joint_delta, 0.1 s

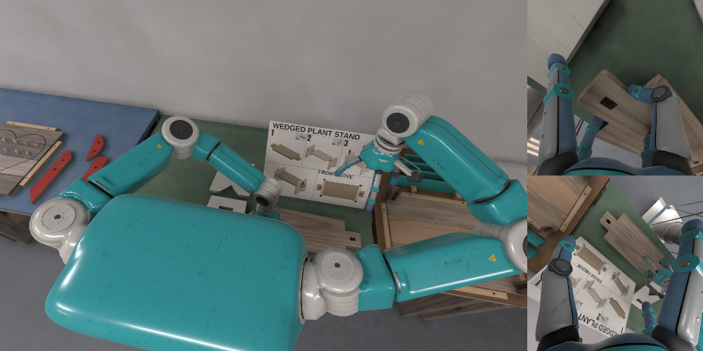R joints 78 93 -45 122 -62 106 144, 325 -355 357, 0 0 -100, 0 100 0, 126, tips 0 -73 123, 96 0 108, 0 72 123, -96 0 108. L joints 96 0 -96 89 -90 65 109, 282 -107 53, 0 -1 -100, 100 3 0, 50, tips 0 31 123, 84 0 118, 0 -32 122, -83 0 119. Torso joints 479. Base. Camera -83 -147 878, 57 9 -82, 19 -98 2

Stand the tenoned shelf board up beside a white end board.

R500499500500500500501500t500500500i500500500r500500500 L531543542553518511511486t500474489i502500499m500535482r497500498 B500500500
